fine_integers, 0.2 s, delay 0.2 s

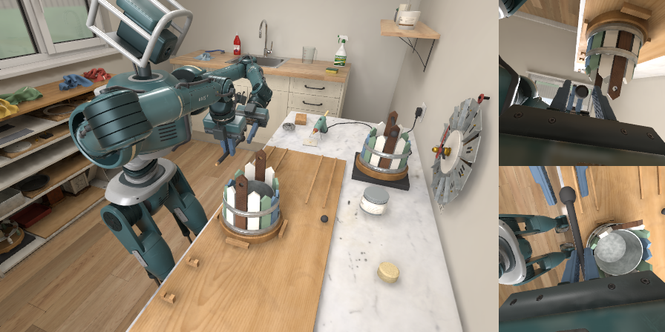R 316 -25 1092, 0 26 -97, 100 0 0, 10. L 315 78 1088, -1 -88 -47, 100 0 -1, 40. Base. Camera 637 -705 1501, -30 80 -53, 93 36 2
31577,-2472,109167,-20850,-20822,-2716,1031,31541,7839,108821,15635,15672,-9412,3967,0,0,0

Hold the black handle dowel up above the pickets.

31564,-2460,109181,-20854,-20814,-2726,37,31545,7789,108894,15636,15660,-9397,0,-6,4,0
